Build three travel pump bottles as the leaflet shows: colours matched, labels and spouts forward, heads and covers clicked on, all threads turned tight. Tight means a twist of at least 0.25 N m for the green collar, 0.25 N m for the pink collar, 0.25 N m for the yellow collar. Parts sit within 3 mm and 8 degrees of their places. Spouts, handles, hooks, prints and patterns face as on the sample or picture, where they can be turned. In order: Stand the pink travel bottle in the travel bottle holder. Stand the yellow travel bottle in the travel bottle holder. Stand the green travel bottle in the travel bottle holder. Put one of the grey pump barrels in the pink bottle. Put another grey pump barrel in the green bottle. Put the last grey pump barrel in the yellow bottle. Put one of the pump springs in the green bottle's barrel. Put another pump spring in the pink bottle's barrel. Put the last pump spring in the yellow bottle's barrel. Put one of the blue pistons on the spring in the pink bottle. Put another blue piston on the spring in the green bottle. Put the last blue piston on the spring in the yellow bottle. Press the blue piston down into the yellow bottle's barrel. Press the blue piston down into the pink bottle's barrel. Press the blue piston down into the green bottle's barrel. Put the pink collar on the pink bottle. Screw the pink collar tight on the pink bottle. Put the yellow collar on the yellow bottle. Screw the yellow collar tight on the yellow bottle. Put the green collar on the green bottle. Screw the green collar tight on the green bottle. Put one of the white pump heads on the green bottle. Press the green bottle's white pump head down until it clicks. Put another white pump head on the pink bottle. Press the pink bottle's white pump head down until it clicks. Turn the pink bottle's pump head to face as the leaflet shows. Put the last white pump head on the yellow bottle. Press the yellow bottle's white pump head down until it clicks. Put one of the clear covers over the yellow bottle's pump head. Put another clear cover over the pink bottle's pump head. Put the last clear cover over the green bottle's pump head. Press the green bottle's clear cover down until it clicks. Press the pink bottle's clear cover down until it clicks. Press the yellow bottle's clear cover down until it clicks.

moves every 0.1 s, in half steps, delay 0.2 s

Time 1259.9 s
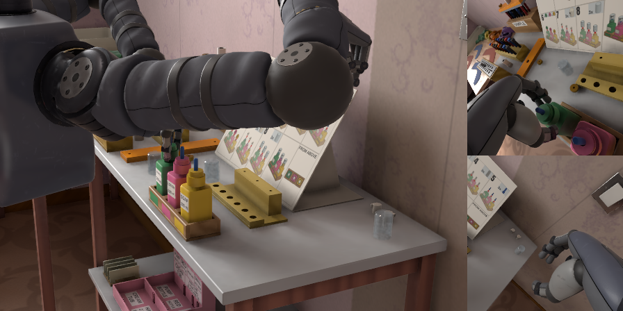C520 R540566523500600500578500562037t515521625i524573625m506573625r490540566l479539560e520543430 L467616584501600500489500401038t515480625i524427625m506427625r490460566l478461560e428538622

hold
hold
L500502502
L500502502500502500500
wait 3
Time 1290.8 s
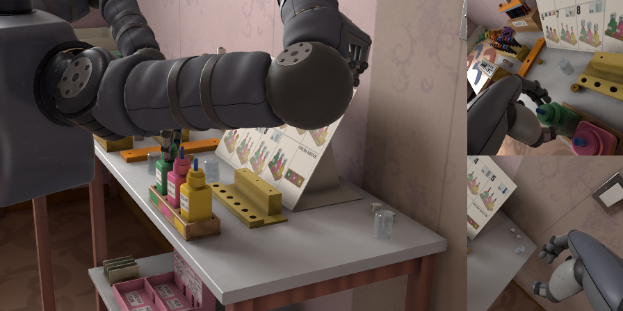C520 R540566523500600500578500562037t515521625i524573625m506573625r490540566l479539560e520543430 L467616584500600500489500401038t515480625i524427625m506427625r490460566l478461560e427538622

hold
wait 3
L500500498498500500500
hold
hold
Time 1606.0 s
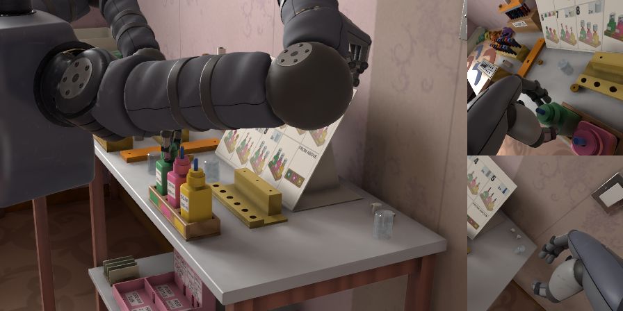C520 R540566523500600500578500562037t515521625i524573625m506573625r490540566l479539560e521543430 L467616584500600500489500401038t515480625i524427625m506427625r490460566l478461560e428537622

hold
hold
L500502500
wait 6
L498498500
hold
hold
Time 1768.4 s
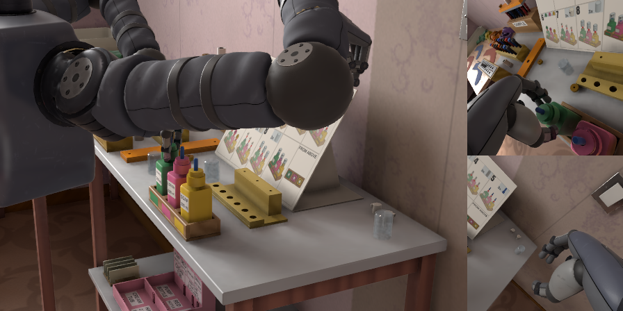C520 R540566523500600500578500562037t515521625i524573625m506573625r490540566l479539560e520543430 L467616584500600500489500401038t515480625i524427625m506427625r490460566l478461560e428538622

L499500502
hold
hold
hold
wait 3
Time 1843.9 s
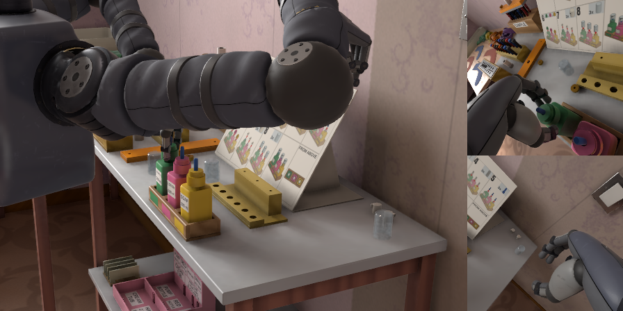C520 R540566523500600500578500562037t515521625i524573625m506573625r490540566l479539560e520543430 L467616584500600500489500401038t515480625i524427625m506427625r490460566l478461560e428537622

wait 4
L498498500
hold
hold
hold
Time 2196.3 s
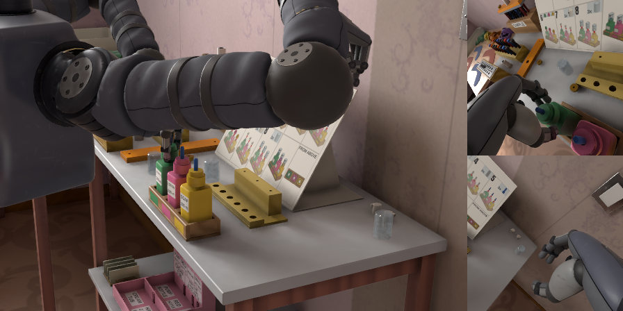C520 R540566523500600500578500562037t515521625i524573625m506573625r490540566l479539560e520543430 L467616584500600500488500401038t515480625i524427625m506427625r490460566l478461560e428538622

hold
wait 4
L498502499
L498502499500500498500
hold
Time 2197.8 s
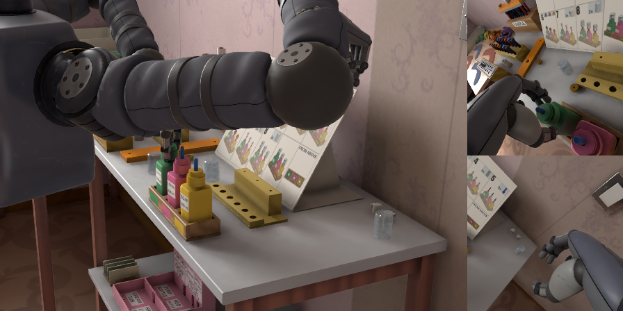C520 R540566523500600500578500562037t515521625i524573625m506573625r490540566l479539560e520543430 L467616584501600500489500401038t515480625i524427625m506427625r490460566l478461560e427538622

hold
hold
L500500498
hold
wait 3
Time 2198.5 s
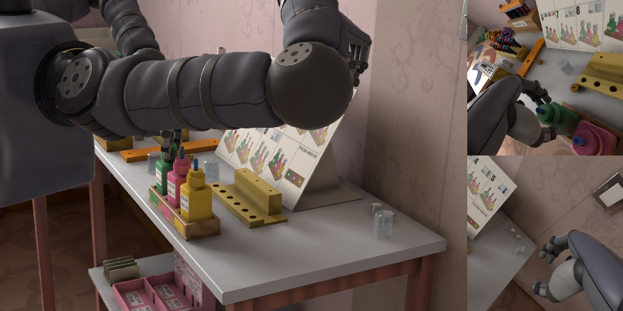C520 R540566523500600500578500562037t515521625i524573625m506573625r490540566l479539560e520543430 L467616584500600500489500401038t515480625i524427625m506427625r490460566l478461560e428538622

hold
L500500500
L500500500500500498500
Le500494498
L500500500
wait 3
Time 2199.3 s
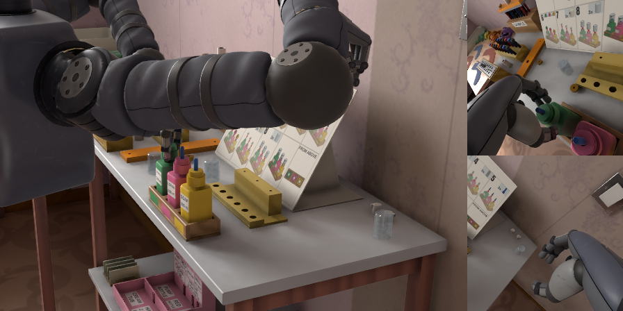C520 R540566523500600500578500562037t515521625i524573625m506573625r490540566l479539560e520543430 L467616584501600500489500401038t515480625i524427625m506427625r490460566l478461560e428537622

hold
hold
L500500500502500501500
hold
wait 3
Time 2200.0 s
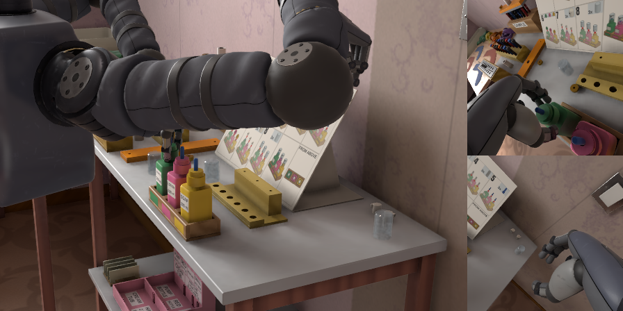C520 R541566523500600500578500562037t515521625i524573625m506573625r490540566l479539560e520543430 L467616584500600501489501401038t515480625i524427625m506427625r490460566l478461560e428537622

hold
hold
L498500500498500500500
hold
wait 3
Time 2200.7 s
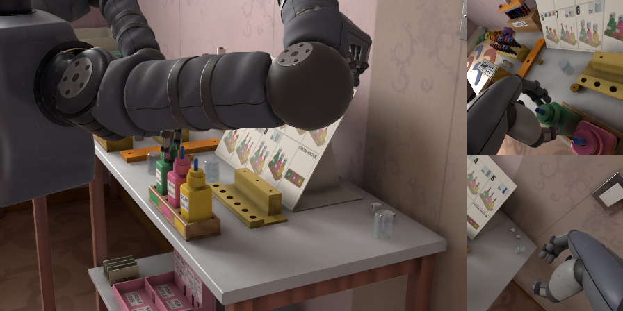C520 R540566523500600500578500562037t515521625i524573625m506573625r490540566l479539560e520543430 L467616584500600500489500401038t515480625i524427625m506427625r490460566l478461560e428537622

hold
hold
L500498500500502498500
hold
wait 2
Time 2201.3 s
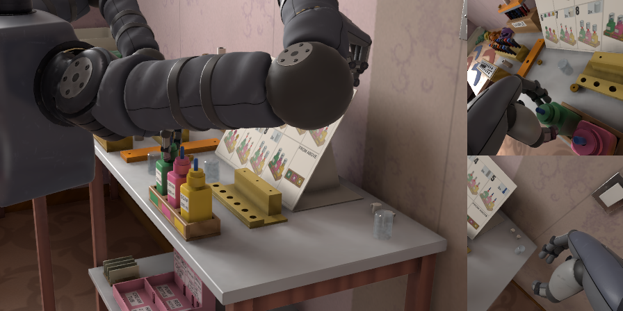C520 R540566523500600500578500562037t515521625i524573625m506573625r490540566l479539560e520543430 L467616584500600500488500401038t515480625i524427625m506427625r490460566l478461560e427537622

hold
hold
L500502500500498500500
hold
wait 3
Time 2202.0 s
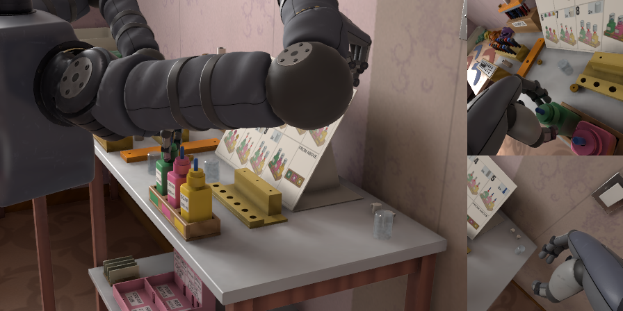C520 R540566523500600500578500562037t515521625i524573625m506573625r490540566l479539560e520543430 L467616584500600500489500401038t515480625i524427625m506427625r490460566l478461560e428537622

hold
L498500500500500502500
hold
L500498500
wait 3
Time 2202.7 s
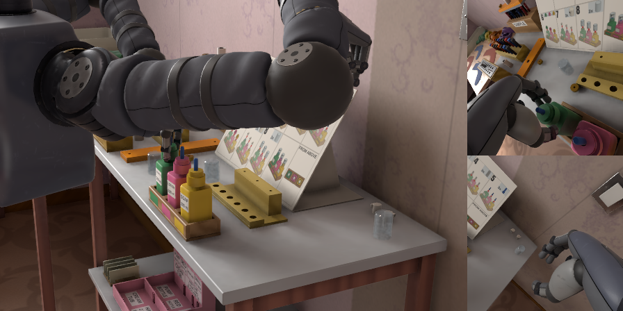C520 R540566523500600500578500562037t515521625i524573625m506573625r490540566l479539560e520543430 L467616584500600500489500401038t515480625i524427625m506427625r490460566l478461560e428537622

hold
hold
hold
hold
L500502502
hold
L500500500
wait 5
L498500500500500498500
hold
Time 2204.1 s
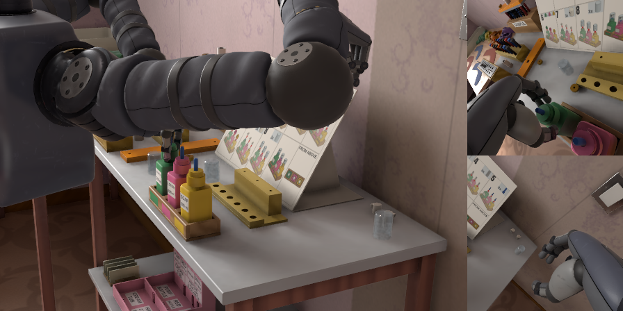C520 R540566523500600500578500562037t515521625i524573625m506573625r490540566l479539560e520543430 L467616584500600500489500401038t515480625i524427625m506427625r490460566l478461560e428537622

hold
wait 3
L500498498
hold
hold
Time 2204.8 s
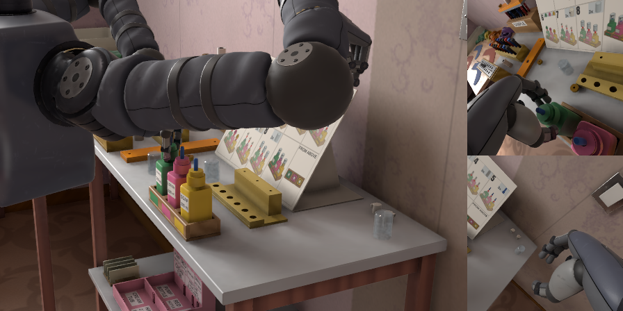C520 R540566523500600500578500562037t515521625i524573625m506573625r490540566l479539560e520543430 L467616584500600500489500401038t515480625i524427625m506427625r490460566l478461560e427537622

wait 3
L500500502502500501500
L502500501
hold
hold
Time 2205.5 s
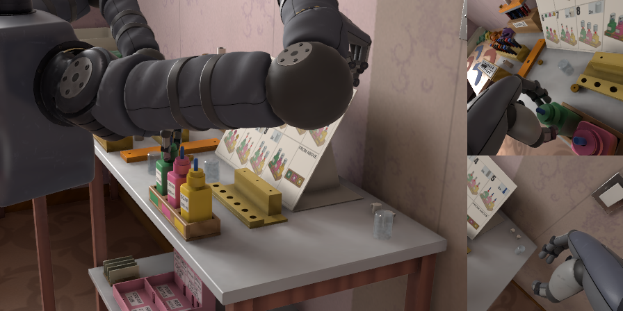C520 R540566523500600500578500562037t515521625i524573625m506573625r490540566l479539560e520543430 L467616584500600501489501401038t515480625i524427625m506427625r490460566l478461560e428537622

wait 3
L498502500498500500500
hold
L498500499
hold
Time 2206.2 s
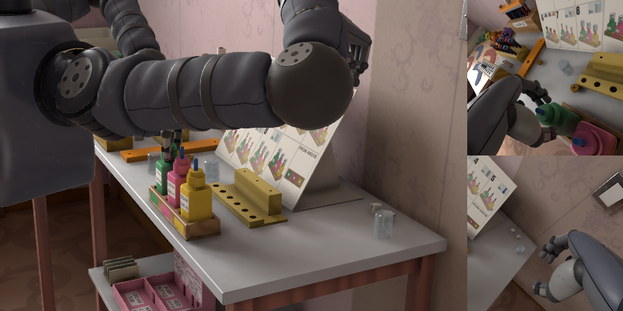C520 R540566523500600500578500562037t515521625i524573625m506573625r490540566l479539560e520543430 L467616584500600500489500401038t515480625i524427625m506427625r490460566l478461560e428537622

hold
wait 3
L500500502
L500500502500502498500
hold
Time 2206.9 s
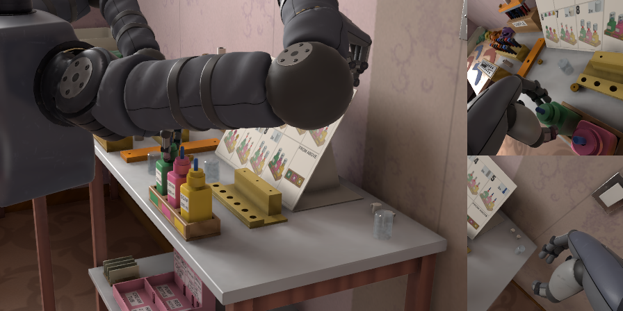C520 R540566523500600500578500562037t515521625i524573625m506573625r490540566l479539560e520543430 L467616584500600500489500401038t515480625i524427625m506427625r490460566l478461560e428537622

hold
hold
hold
L500498498500498500500
hold
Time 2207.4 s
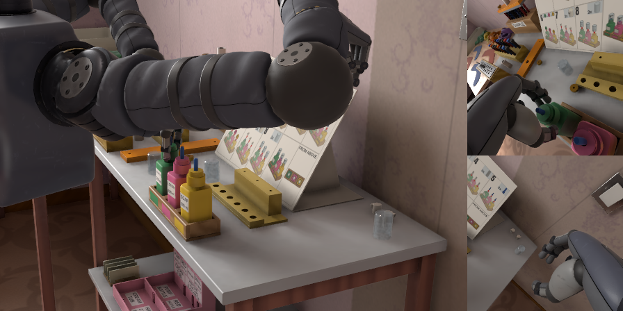C520 R540566523500600500578500562037t515521625i524573625m506573625r490540566l479539560e520543430 L467616584500600500488500401038t515480625i524427625m506427625r490460566l478461560e427537622

hold
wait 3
L500500500500500502500
L500502502
hold
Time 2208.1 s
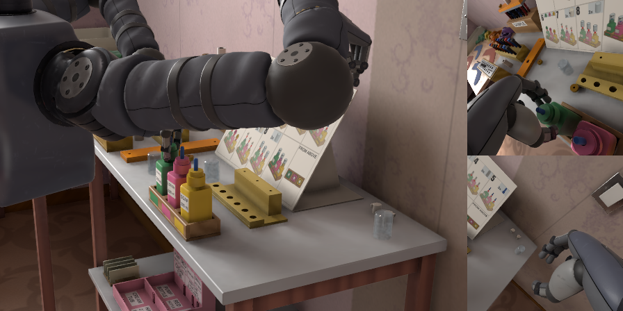C520 R540566523500600500578500562037t515521625i524573625m506573625r490540566l479539560e520543430 L467616584500600500489500401038t515480625i524427625m506427625r490460566l478461560e427537622

hold
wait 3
L500498498
hold
hold
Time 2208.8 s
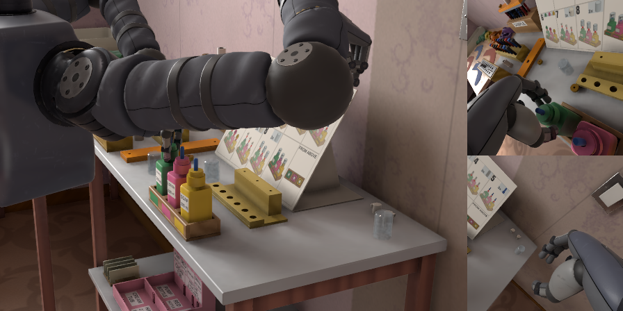C520 R540566523500600500578500562037t515521625i524573625m506573625r490540566l479539560e520543430 L467616584500600500489500401038t515480625i524427625m506427625r490460566l478461560e428538622

hold
hold
hold
L498500500500500498500
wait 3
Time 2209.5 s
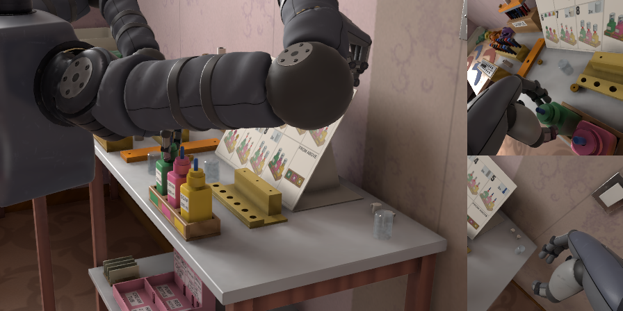C520 R540566523500600500578500562037t515521625i524573625m506573625r490540566l479539560e520543430 L467616584500600500489500401038t515480625i524427625m506427625r490460566l478461560e428537622

hold
hold
L500500502
L502500501502500500500
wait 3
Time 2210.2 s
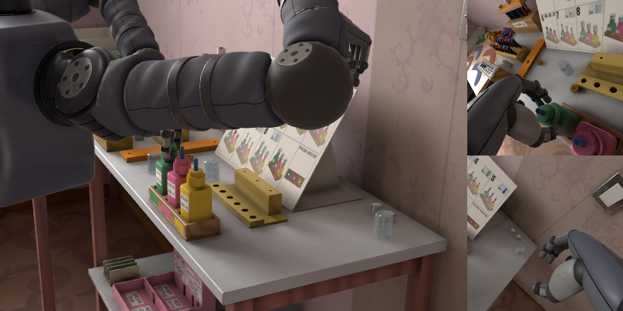C520 R540566523500600500578500562037t515521625i524573625m506573625r490540566l479539560e520543430 L467616584501600500489501401038t515480625i524427625m506427625r490460566l478461560e428537622

hold
L498500500
L498500499499500502500
hold
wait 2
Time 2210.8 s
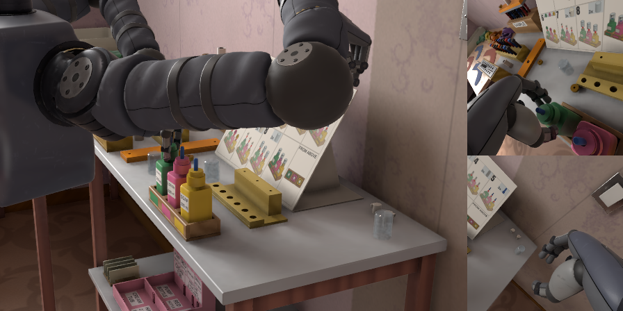C520 R540566523500600500578500562037t515521625i524573625m506573625r490540566l479539560e520543430 L467616584500600500489500401038t515480625i524427625m506427625r490460566l478461560e428537622

hold
hold
hold
L500500500500500498500
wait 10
L499500502
hold
hold
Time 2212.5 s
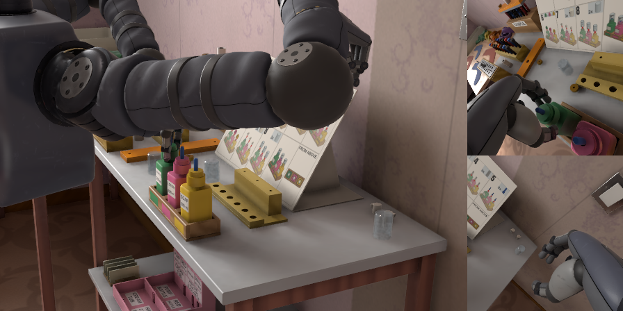C520 R540566523500600500578500562037t515521625i524573625m506573625r490540566l479539560e520543430 L467616584500600500489500401038t515480625i524427625m506427625r490460566l478461560e428538622

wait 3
L500500498500500502500
L501500498
hold
hold
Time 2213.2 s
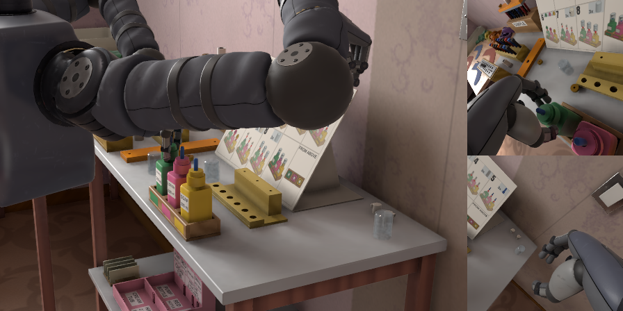C520 R540566523500600500578500562037t515521625i524573625m506573625r490540566l479539560e520543430 L467616584500600500489500401038t515480625i524427625m506427625r490460566l478461560e428538622

hold
Lt500494500i500504500m500505500
hold
Lt500495500i500504500m500505500
Lt500500499i500504501m500499500
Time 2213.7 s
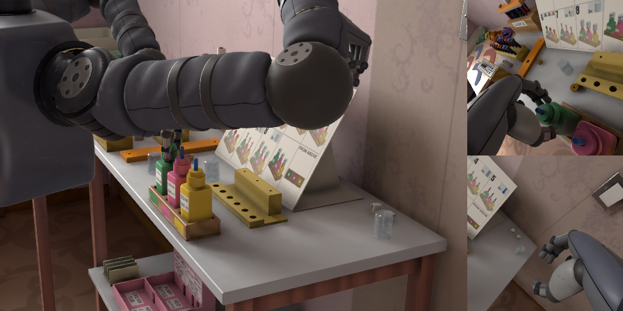C520 R540566523500600500578500562037t515521625i524573625m506573625r490540566l479539560e520543430 L467616584499600500489500401033t515477625i524429625m506429625r490460566l478461560e428538622

Lt500498499i500499500m500501499
Lt501489498i499502499m500505498r500500499l500500499
Lt502482496i499506498m500509498r500500497l501500497
Lt501484497m500508498
Lr500500497l501499497
Lr500500497l501499497
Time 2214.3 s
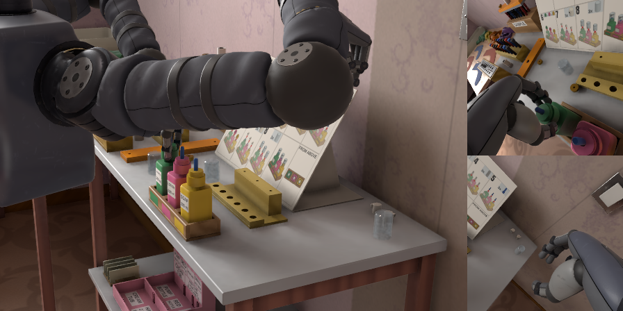C520 R540566523500600500578500562037t515521625i524573625m506573625r490540566l479539560e520543430 L467616584499600500489500401029t515474624i524430625m506430625r490460564l479461559e428538622

L500500500500524500500t501486496
L498500500500568500500r500500497l500500498e459482525
L498500500500600500500
L498500500500610500500t501485496i499507498m499509497r500499497l500500498e409480550
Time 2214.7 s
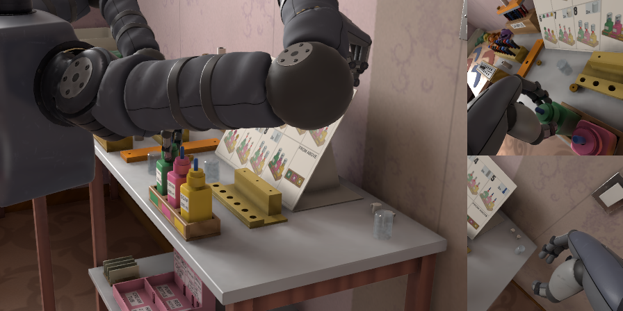C520 R541566523500600500578500562037t515521625i524573625m506573625r490540566l479539560e520543430 L467616584499600500482500402029t515474624i524431625m506430625r490460561l479460555e427537623

L499500502498610500500t501483495i499508498m499510497l500499498
L499500502498610500500t501481494i499509498m500511496e384494546
L498500500498608499500t501479494i499509498r499499499l500499499
L498500500498602500500l500499499e415480515
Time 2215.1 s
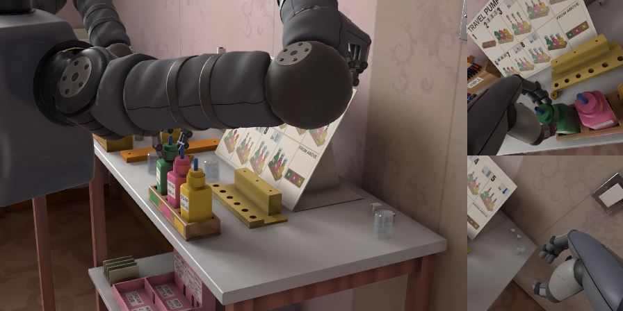C520 R540566523500600500578500562037t515521625i524573625m506573625r490540566l479539560e520543430 L467616584499600500418499443028t515474624i524431625m506430625r490459557l479460552e409534632

L500500502498588500500r500499499
L502500501498560499500e479464489
L502498500500536498500
L502500500500528500500t500483496i499507499m499508498r499498499
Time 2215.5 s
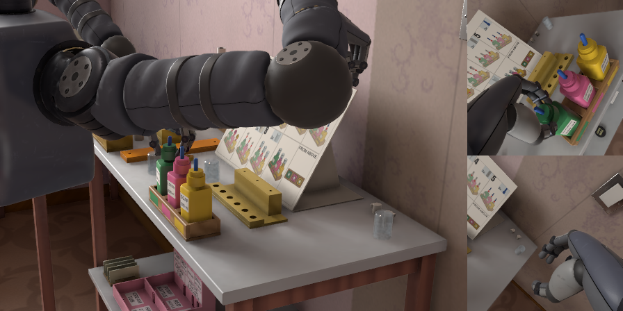C520 R540566523500600500578500562037t515521625i524573625m506573625r490540566l479539560e520543430 L466617584498600501401498513028t515474624i524431625m507431625r490458556l478459551e391529636

L502500500498526500500t500486496i499505499
L500500500498526500500t500485496
L500500500500526500500t501484496i499506499e525454469
L502500501502524500500t501485497m500507498
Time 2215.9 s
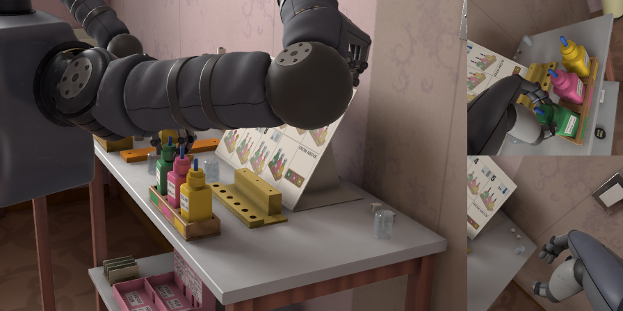C520 R540566523500600500578500562037t515521625i524573625m506573625r490540566l479539560e520543430 L467616584499600500407499537028t515474624i524432625m506431625r490457556l478458551e392522632

L502500501502524500500t500485496
L502500500500536500500t500484495i499506498
L500500502498552500500t500481495i499507498m500508497
L499500504498560500500t501479494i499507498m500509497
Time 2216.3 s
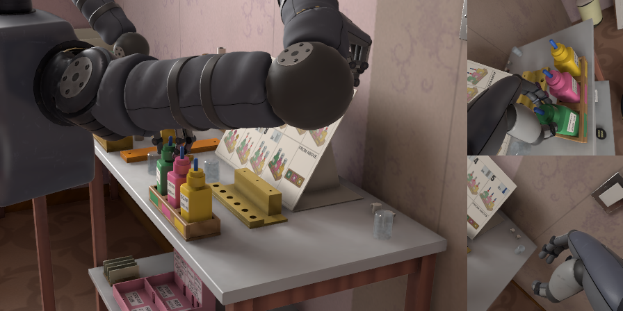C520 R541566522500600500578500562037t515521625i524573625m506573625r490540566l479539560e520543430 L467616584499600501415499553028t515475625i524432625m506431625r489457556l478458551e394518630

L500500500500568500500t501479494i499509498
L501500498500586500500
L502500500498602500500t500481495i499508498e560562499
L500502502498610500500t500479494i499509498
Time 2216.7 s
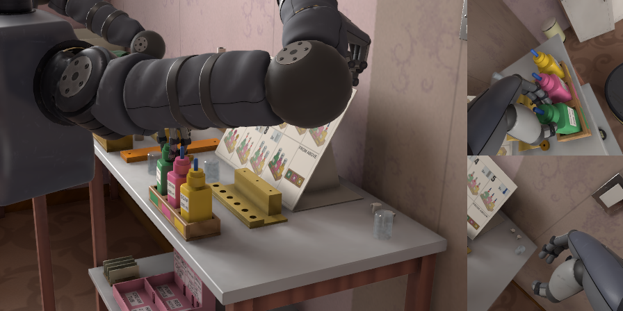C520 R540566523500600500578500562037t515521625i524573625m506573625r490540566l479539560e520543430 L467616584499600501445499583028t515474624i524431625m506431625r489457556l478458551e391540639

L500502500500612500500m500510496e591526475
L500500498500612500500e598508463
L501500498500612500500
L502500500502612500500e584504456
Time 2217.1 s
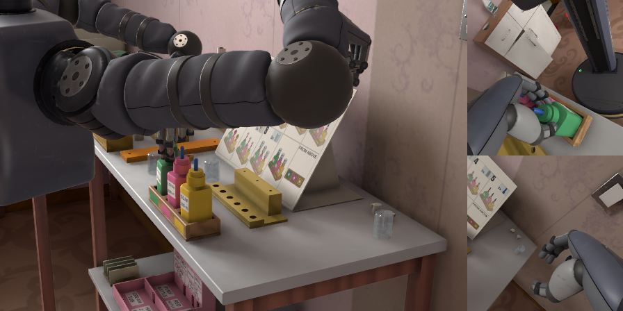C520 R540566523500600500578500562037t515521625i524573625m506573625r490540566l479539560e520543430 L467616584500600500520500598028t514474624i524432625m506431625r489457556l478458551e406551637

L500502500502612500500e580496451
L500502500502612501500
L500500500502602501500e555490457
L500500500502562500500
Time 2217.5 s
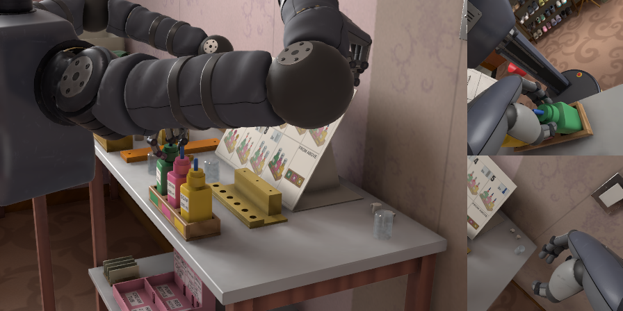C520 R541566523500600500578500562037t515521625i524573625m506573625r490540566l479539560e520543430 L467617584500600499586500551028t514474624i524432625m506431625r489457556l478458551e423551628

L500500502
Lt501483495i499507498m500509497
L500500502502500500500t501486497i499506499m500508498
hold
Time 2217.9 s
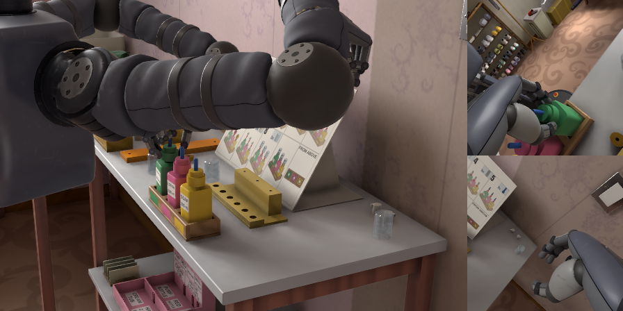C520 R541566522500600500578500562037t515521625i524573625m506573625r490540566l479539560e520543430 L467617584499600499600501506028t514474624i524432625m506430625r489457556l478458551e430550623

L500500500
Lt501489497i499505499m500506498
Lt500496499i500502499m500502499
Lt500501500i500499500m500499500
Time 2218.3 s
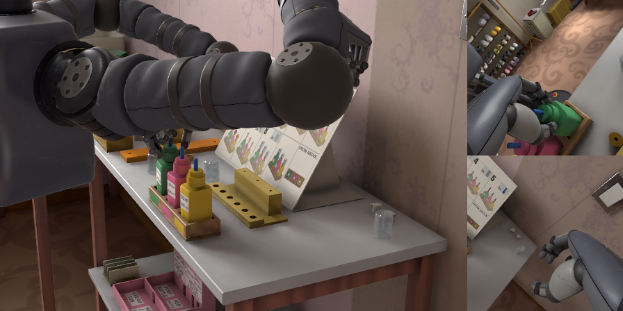C520 R541566523500600500578500562037t515521625i524573625m506573625r490540566l479539560e520543430 L468617584499600500600501506028t514474624i524431625m506430626r489457556l478458551e431550623

Lt500502500i500498500m500498500
Lt500503500i500497500m500497500
Lt500503500i500496500m500497500
Lt500503500i500498500m500498500r500501501l500500501
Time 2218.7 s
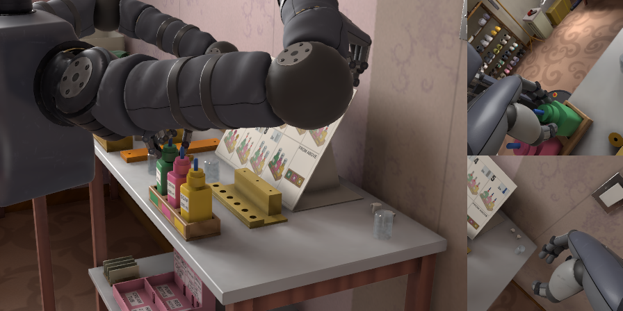C520 R540566523500600500578500562037t515521625i524573625m506573625r490540566l479539560e520543430 L467617584500600500600500506033t514477624i524430625m506428625r489457556l478458551e431550623

hold
L500500500500496500500r500501502l500500503
L500500500500458500500t501500500m500501500r500502506l501502505
L498500500500416500500r500500505l501501503e462506530
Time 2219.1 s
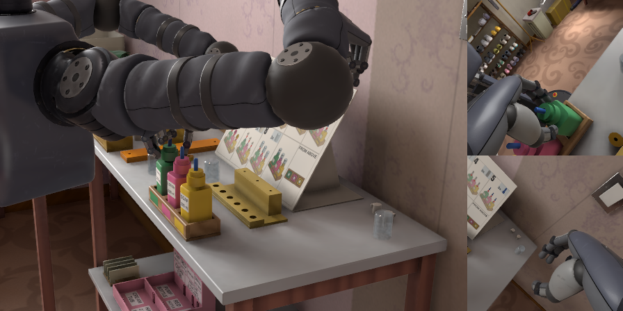C520 R540566523500600500578500562037t515521625i524573625m506573625r490540566l479539560e520543430 L467617584500600500600500506038t514480624i524427625m506426626r490458557l478458552e430550623

L499500502500394500500r500500502l500500502
L499498504500390500500r500500502l500500502e429506547
L499498502500390500500e422496544
L498500500502390500500r500500502
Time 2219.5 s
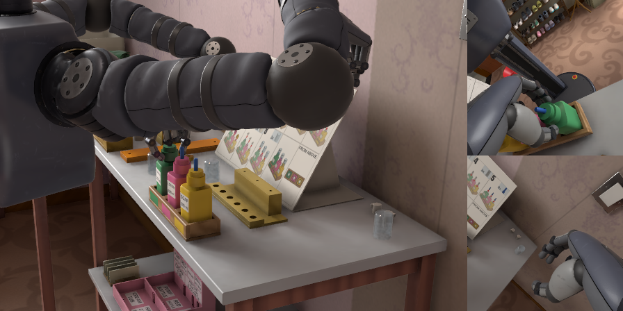C520 R541566523500600500578500562037t515521625i524573625m506573625r490540566l479539560e520543430 L468617584499600500578500563038t515480624i524427625m506427625r490458561l478459556e423551628

L498500499501390498500r500500502l501500501e406488538
L498500500500390498500r500500502
L498500500500390498500l501500501e407470523
L498500499500392498500r500501501l500501501
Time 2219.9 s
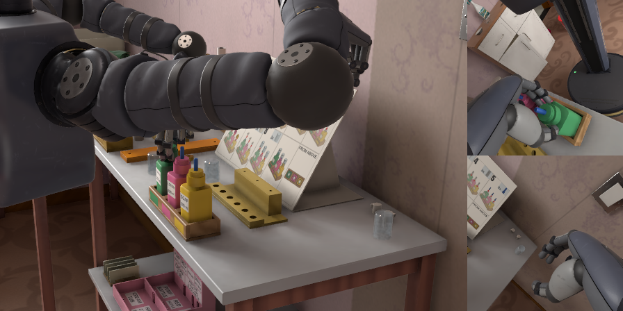C520 R541566523500600500578500562037t515521625i524573625m506573625r490540566l479539560e520543430 L467617584499600501507499600038t515480624i524427625m506427625r490459564l478460558e406550637

L498498499500410498500e448442499
L500498498500432498500r500501501
L501498498500442500500e497422478
L501500498500446500500e520396458
